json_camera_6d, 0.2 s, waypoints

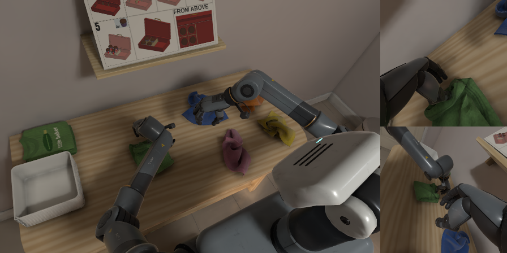R 64 -19 951, -11 58 80, -99 -17 -1, 35, tips 17 21 123, 26 72 125, 6 72 125, -15 72 121. L -191 45 1105, -7 62 78, 49 71 -51, 32, tips 17 -22 123, 26 -71 125, 6 -71 125, -15 -71 121. Base. Camera 1757, 10 -58 -81
{"right": {"position": [0.064, -0.019, 0.951], "rotation": [-0.133, 0.793, -0.594, -0.985, -0.172, -0.010], "gripper": 0.035, "thumb": [0.017, 0.021, 0.123], "index": [0.026, 0.072, 0.125], "middle": [0.006, 0.072, 0.125], "ring": [-0.015, 0.072, 0.121]}, "left": {"position": [-0.191, 0.045, 1.105], "rotation": [0.870, -0.345, 0.351, 0.487, 0.708, -0.511], "gripper": 0.032, "thumb": [0.017, -0.022, 0.123], "index": [0.026, -0.071, 0.125], "middle": [0.006, -0.071, 0.125], "ring": [-0.015, -0.071, 0.121]}, "base": [0.000, 0.000, 0.000]}

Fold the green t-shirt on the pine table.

{"right": {"position": [0.064, -0.019, 0.951], "rotation": [-0.133, 0.793, -0.594, -0.985, -0.172, -0.010], "gripper": 0.035, "thumb": [0.017, 0.021, 0.123], "index": [0.025, 0.072, 0.125], "middle": [0.006, 0.073, 0.125], "ring": [-0.014, 0.072, 0.121]}, "left": {"position": [-0.196, 0.036, 1.111], "rotation": [0.870, -0.348, 0.348, 0.485, 0.730, -0.482], "gripper": 0.032, "thumb": [0.017, -0.022, 0.123], "index": [0.025, -0.071, 0.125], "middle": [0.006, -0.071, 0.125], "ring": [-0.014, -0.072, 0.121]}, "base": [0.000, 0.000, 0.000]}
